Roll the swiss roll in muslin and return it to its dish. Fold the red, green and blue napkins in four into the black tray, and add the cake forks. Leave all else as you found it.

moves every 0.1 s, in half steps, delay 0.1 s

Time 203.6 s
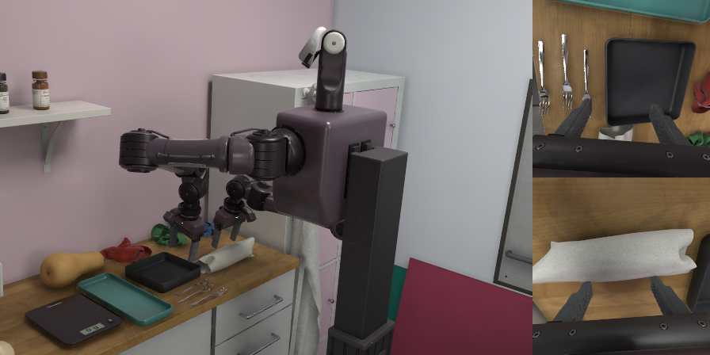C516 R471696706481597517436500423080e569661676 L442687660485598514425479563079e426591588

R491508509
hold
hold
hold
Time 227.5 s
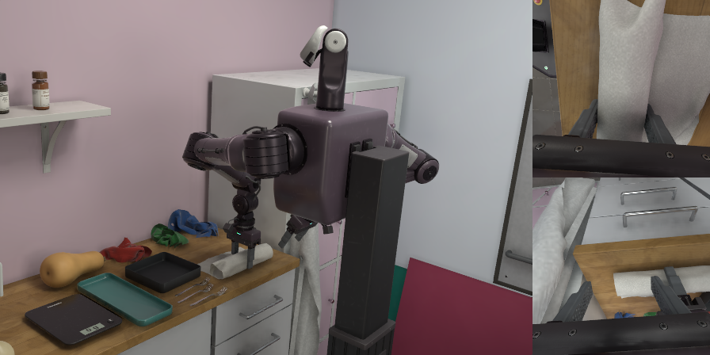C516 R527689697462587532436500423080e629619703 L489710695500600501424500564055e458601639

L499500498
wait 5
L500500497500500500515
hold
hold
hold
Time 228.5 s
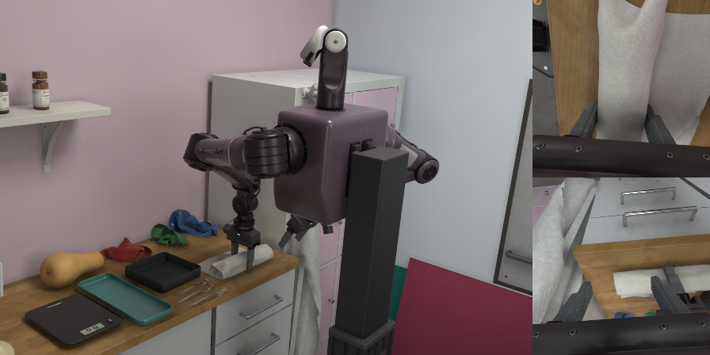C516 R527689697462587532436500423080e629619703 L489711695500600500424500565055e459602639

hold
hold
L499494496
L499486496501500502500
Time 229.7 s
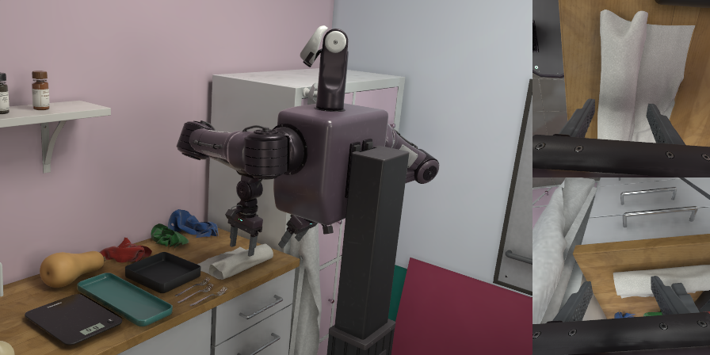C516 R527689697462587532436500423080e629619703 L488696695492599507424489564070e454592637

L493476493503500505500
L485484486
L477490477504500502500
L464492466
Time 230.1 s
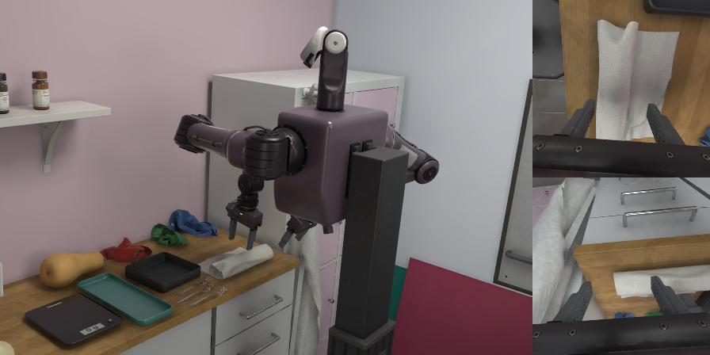C516 R527689697462587532436500423080e629619703 L486691694489599509425485564070e452588636

R497500492 L453492457502500503503
R494500492 L444492449e459480453
R489502491499500498500 L438492443501500502500e456482448
R483506490498500497500 L433494439501500502500e455484439
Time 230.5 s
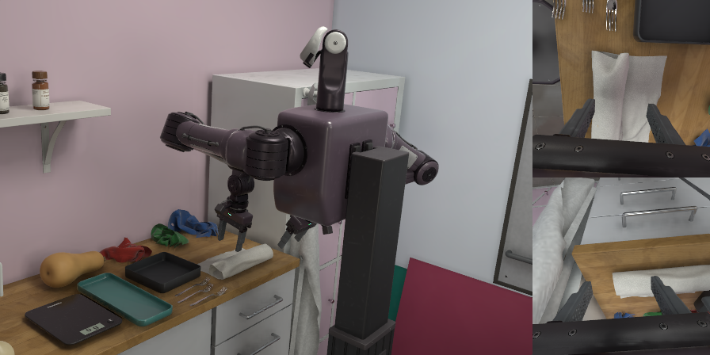C516 R526689697462587532436500423080e629620703 L476689685487598512425483564070e443585627

R476510487498500497500 L430494439502500503500e456482431
R470514482497500495500 L429494437e460482425
R466514482497500495500 L433494439501500502500e466484426
R463514482497500495500 L438496443e471486427
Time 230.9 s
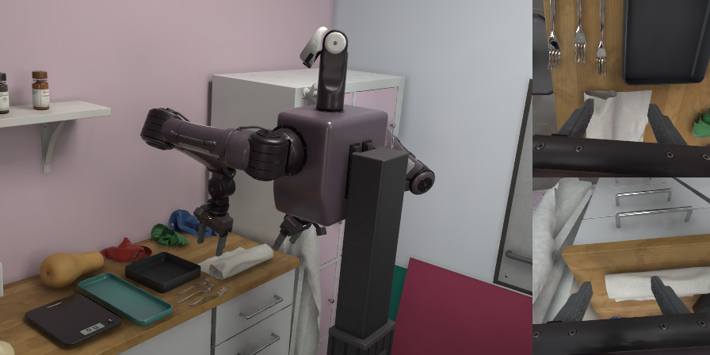C516 R520692695465589530436501423080e624632699 L459688670485598513425480563073e432580608

R460516482495500496500 L443496450501500502503
R459518480494500495500 L453498457
R459516480495500493500 L464496466
R460514482497500495500 L476498476
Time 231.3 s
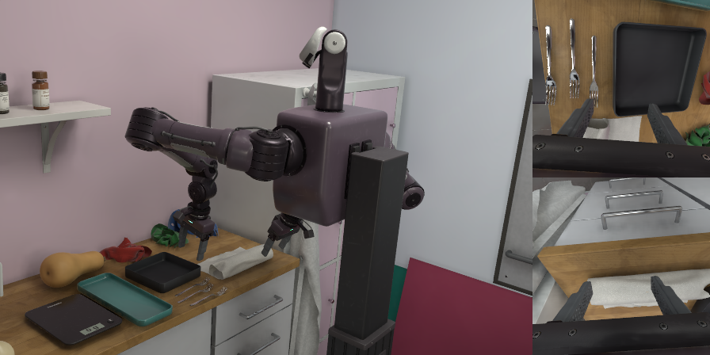C516 R512695692468591527436500423080e617640694 L448687661485598514425479563073e428579597

R462514485495500496500 L488500486
R465514485495500496500 L497500495
R471512486497500495500
R476510487498500497500
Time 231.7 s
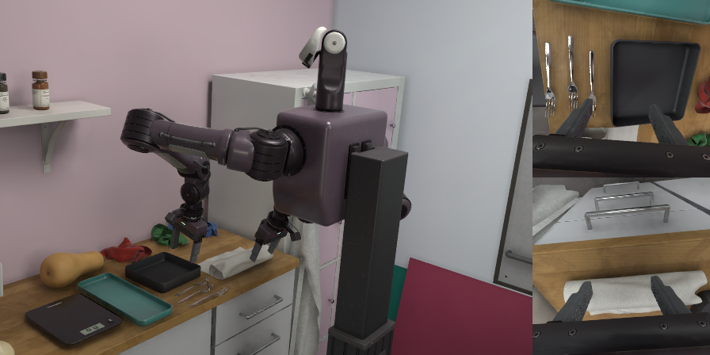C516 R503699688472593524436501423080e607649691 L444687658485598514425479563076e427579592

R481508491496500498500 L502498499
R488506494
R495502493
hold
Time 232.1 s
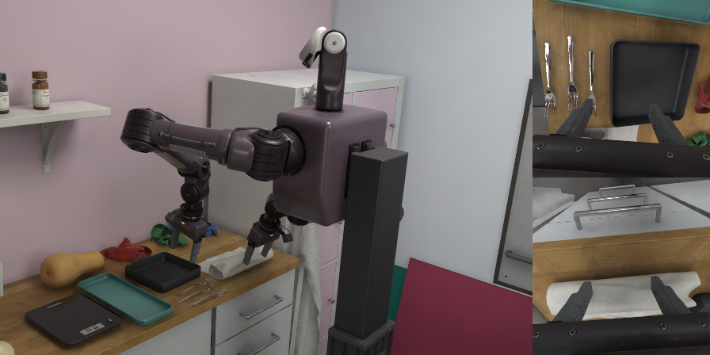C516 R498701687474594522436500423080e602653688 L444687658485598514425479563076e427579592

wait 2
R502500499
hold
R500500497 L504498499
R500500497
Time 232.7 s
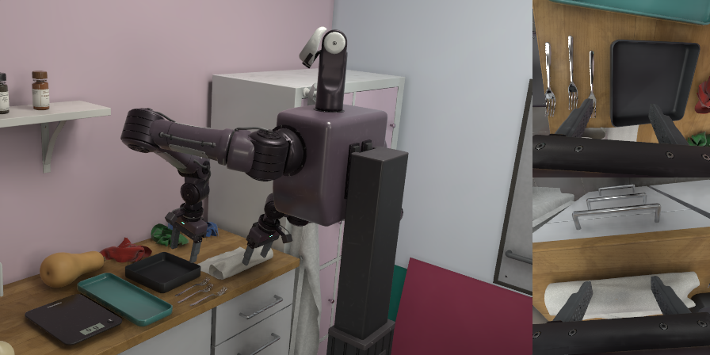C516 R498701686474594522436500423080e602653688 L444687658485598514425479563076e427579592

hold
R502500499 L502500499
hold
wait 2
Re488506496
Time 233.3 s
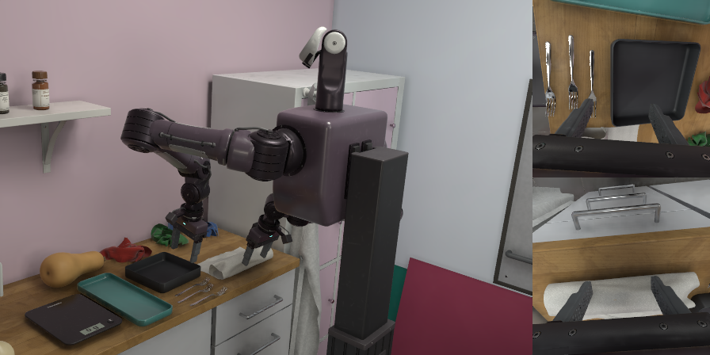C516 R498701686474594522436500423080e601653688 L444687658485598514425479563076e427579593

hold
Re482508495
hold
Re478508493
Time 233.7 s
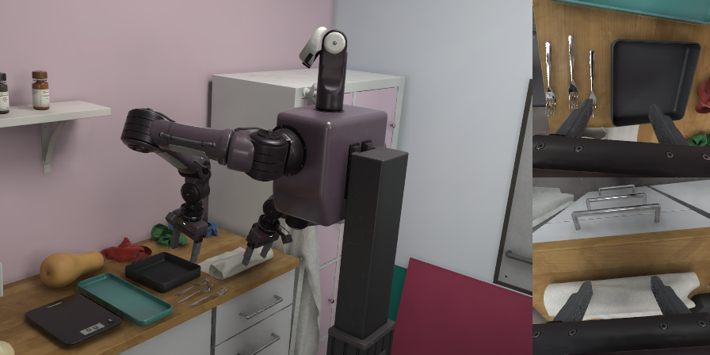C516 R498701686474594522436500423080e599654687 L444687658485598514425479563076e427579593

Re474510491
Re474510491
Re475510493
Re472512488
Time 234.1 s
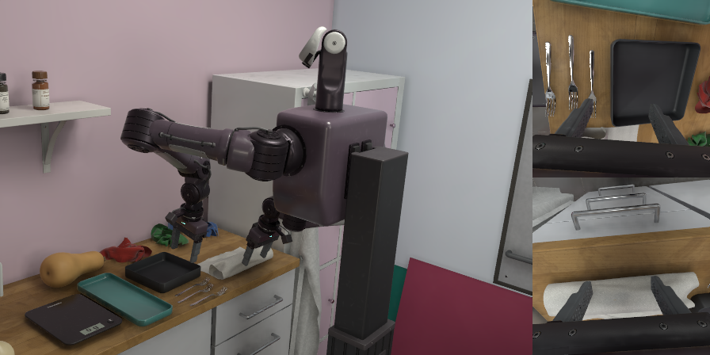C516 R498701686474594522436500423080e596655686 L444687658485598514425479563076e427579593

hold
hold
hold
R500502503
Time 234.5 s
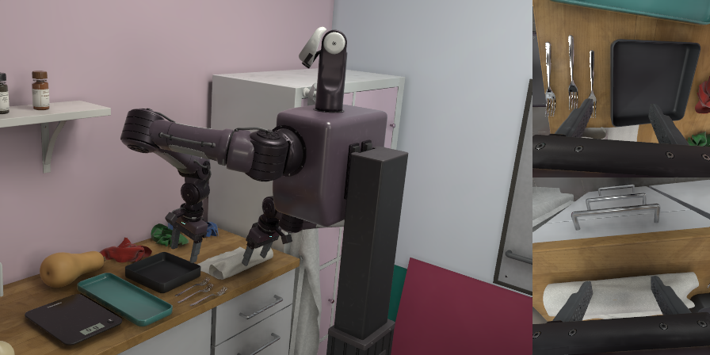C516 R498701686474594522436500423080e593657685 L444687658485598514425479563076e427579593

R495504506
R492506506
R490506507
R493504507e489506474
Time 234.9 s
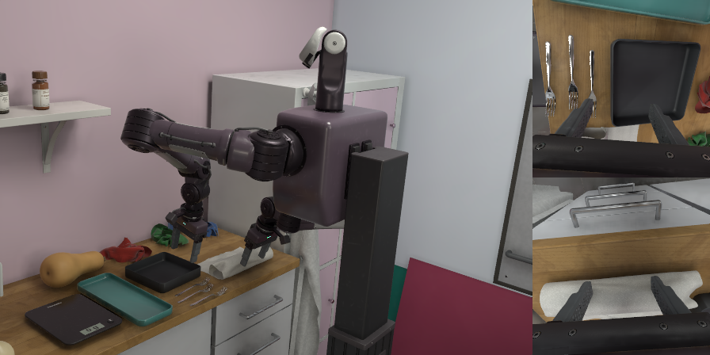C516 R496703688474594522436500423080e592658679 L444687658485598514425479563076e427579593

R496502505e489504481
R496502505e492502489
R496500505e493502493
R496496505e490502497
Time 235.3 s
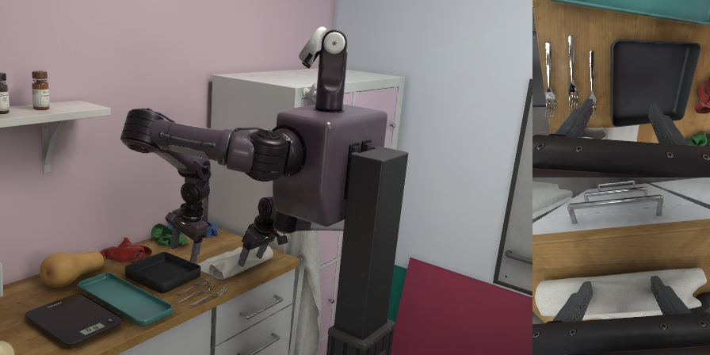C516 R495704689474594522436500423080e591659677 L444687658485598514425479563076e427579593

R493494505e488500501
R493494505e488500504
R493494505e488502504
R491492509e485502503
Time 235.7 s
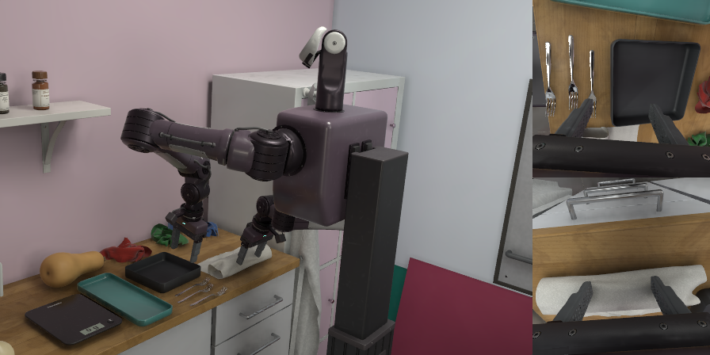C516 R493703690474594522436500423080e590659677 L444687658485598514425479563076e427579593

R490490510e485502503
R490492510e483500500
R488492511e483502500
R486492512e482502498
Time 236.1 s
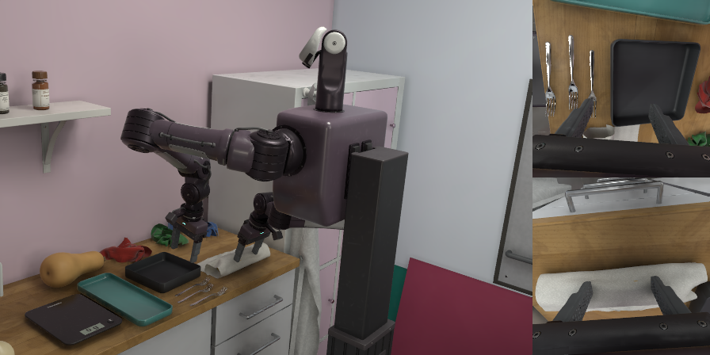C516 R491701693474594522436500423080e587659678 L444687658485598514425479563076e427579593

R485494513e480502497
R485494513e479504495
R483496514e477504492
R481496515e476504490
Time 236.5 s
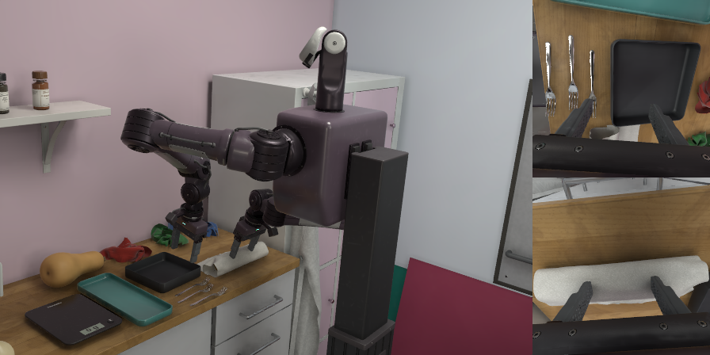C516 R486700696474594522436500423080e583660678 L444687658485598514425479563076e427579593

R483496517e475502493
R483496517e476502490
R481496515
R483498514
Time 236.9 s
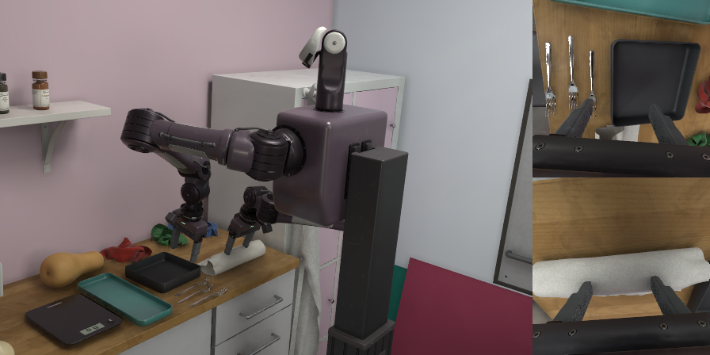C516 R482699700474594522436500423080e579661678 L444687658485598514425479563076e427579593

R483498514
R484500516
R484500516
R485504513
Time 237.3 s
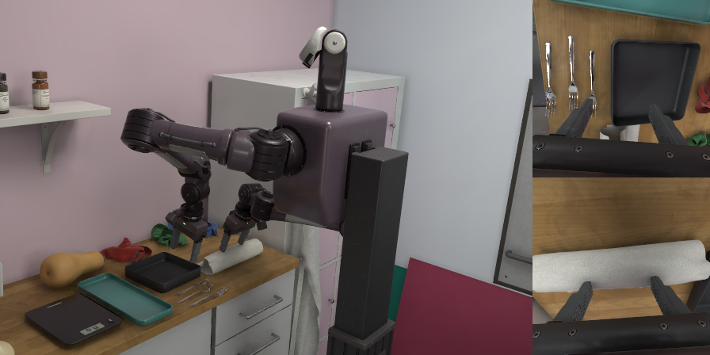C516 R478698703474594522436500423080e575661677 L444687658485598514425479563076e427579593

R485504513
R488506514
R488508511
R491508509
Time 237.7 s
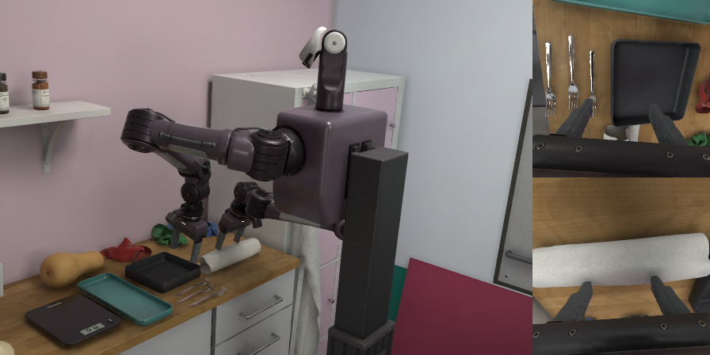C516 R474698707473594522436500423080e570661675 L444687658485598514425479563076e427579593

R493510507
R495510506
R496510505
hold
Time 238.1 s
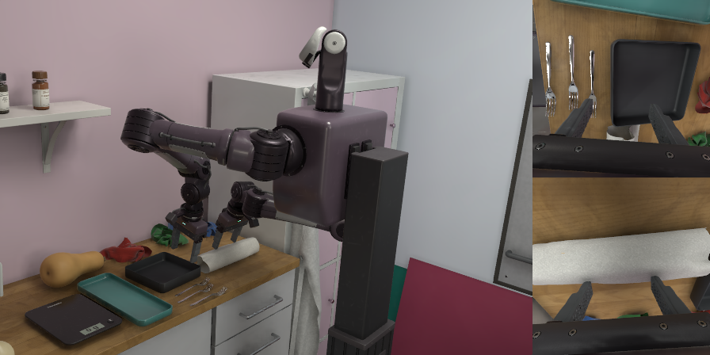C516 R472698709473594522436500423080e567661674 L444687658485598514425479563076e427579593

hold
hold
R505500497
R505492497
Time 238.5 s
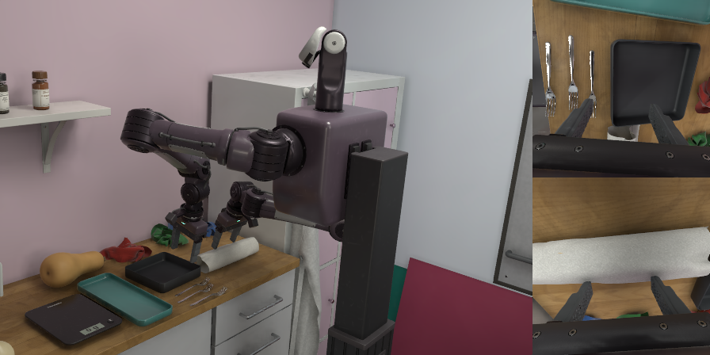C516 R472698709474594522436500423080e567661674 L444687658485598514425479563076e427579593

R505484497
R507480495
R510486493
R516494489
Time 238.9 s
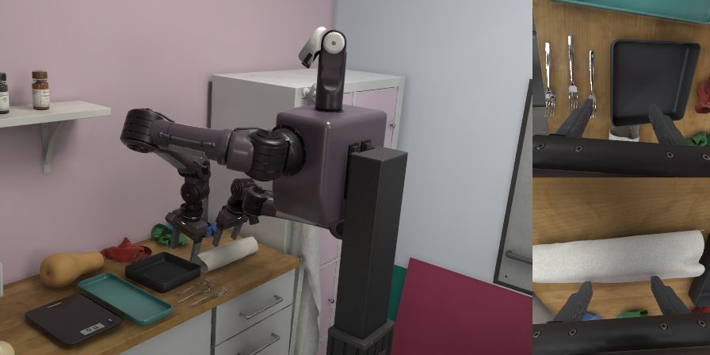C516 R472695708474594522436500423080e568661677 L444687658485598514425479563076e427579593

R522498482
R527500479
R528500478
R528500478
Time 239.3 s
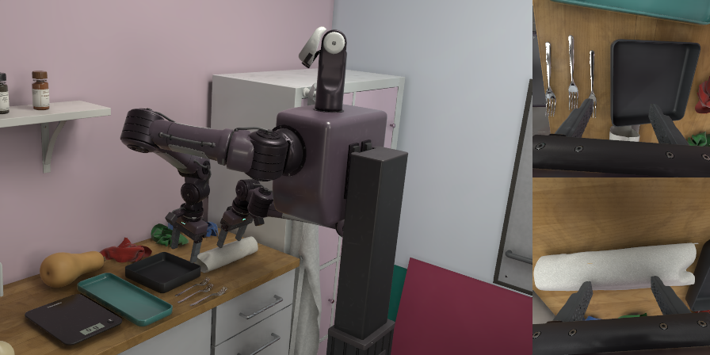C516 R477695704474594522436500423080e572660679 L444687658485598514425479563076e427579593

R525504480
R522508482
R520512483
R519516485
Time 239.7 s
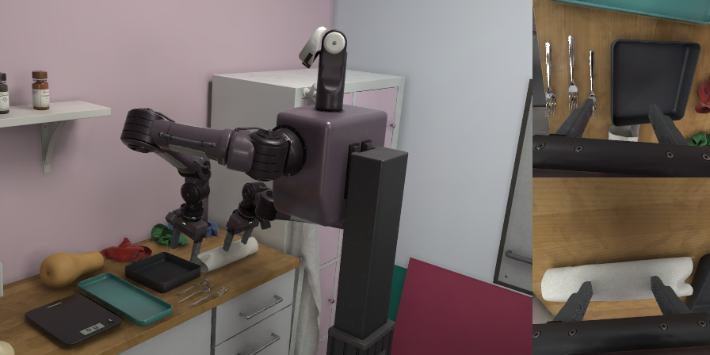C516 R482696700474594522436500423080e578660681 L444687658485598514425479563076e427579593

R515516487
R510512490
hold
hold
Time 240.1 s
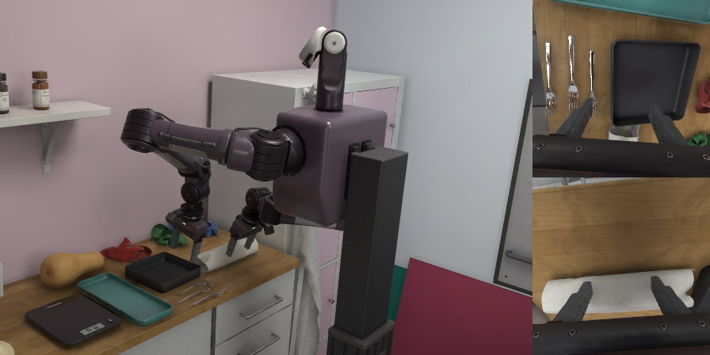C516 R485700698474594522436500423080e581660677 L444687658485598514425479563076e427579593

hold
hold
R500504503
R495510506
R491512509
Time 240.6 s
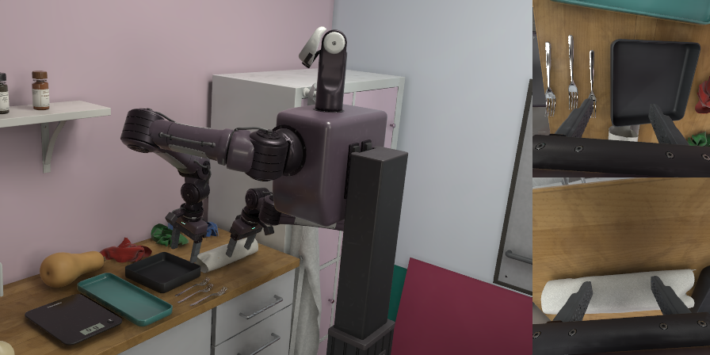C516 R484700698474594522436500423080e581661676 L444687658485598514425479563076e427579593

R490512507
R492510506
R495504506
R496500505
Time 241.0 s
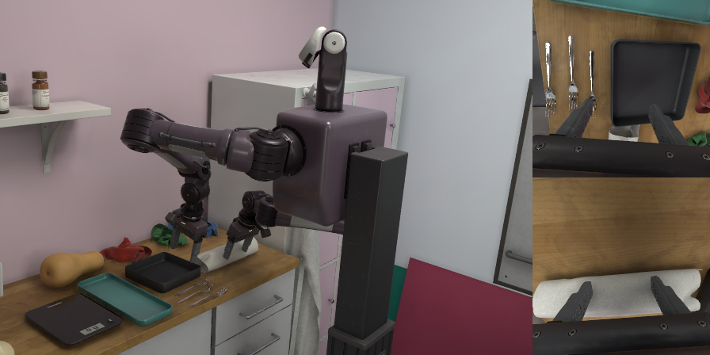C516 R482703700474594522436500423080e579661671 L444687658485598514425479563076e427579593

R496500505
R496498505
R496494505
R495492506
